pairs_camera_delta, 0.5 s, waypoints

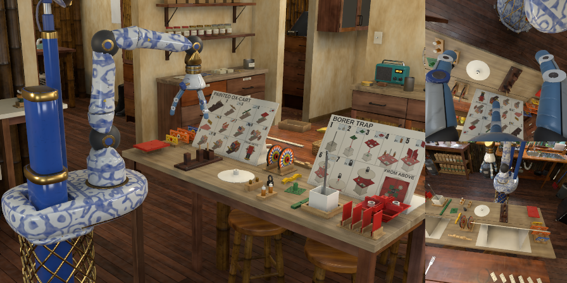R -73 -116 1979, 0 96 28, -60 -23 77, 142, tips 0 -82 147, 71 41 147, -71 41 147. Base. Camera 751, 1 -96 -28

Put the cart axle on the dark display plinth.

position x=+2 y=+1 z=+1 rotation rx=+0.0 ry=-0.1 rz=+0.1 | base forward=+69 left=-50 turn_left=+2.5
